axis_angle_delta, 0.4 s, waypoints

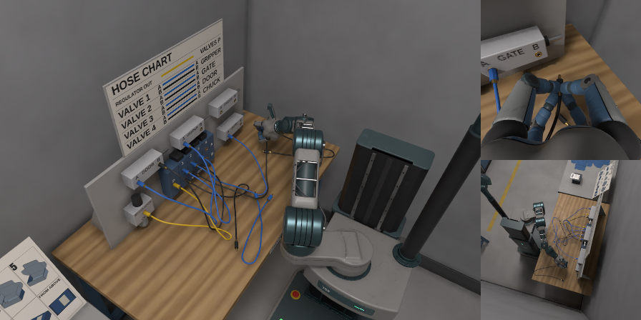R -365 -570 109, -34 -71 -62, -45 70 -55, 7, tips 0 -13 152, 10 0 152, 0 13 153, -16 0 153. Base. Camera 788 41 1146, -62 -39 -69, -54 84 1

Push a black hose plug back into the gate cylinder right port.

position: 0.6 -2.8 0.5; rotation: -0.05 0.00 1.00 16.6; gripper: 0.0; thumb: 0.0 1.3 -0.7; index: -2.2 0.0 -1.6; middle: 0.0 -2.6 -1.7; ring: 2.7 0.0 -1.8
